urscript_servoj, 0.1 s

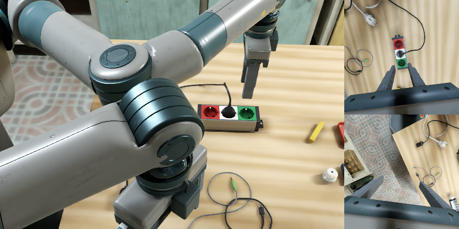R joints 111 8 -92 68 -71 98 -119, 665 9 252, 0 0 -100, 0 100 0, 128. L joints 99 -18 87 100 81 94 130, 565 469 142, 0 0 -100, -54 84 0, 44. Torso joints 611. Camera 824 -180 801, -40 53 -75, 80 60 -1
servoj([1.9312, 0.1400, -1.6120, 1.1908, -1.2443, 1.7103, -2.0742]) # right
rq_move(0) # right
servoj([1.7261, -0.3116, 1.5159, 1.7368, 1.4099, 1.6425, 2.2714]) # left
rq_move(167) # left
set_torso([0.611])

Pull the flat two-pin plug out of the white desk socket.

servoj([1.7138, -0.3134, 1.5218, 1.7390, 1.4222, 1.6358, 2.2901]) # left
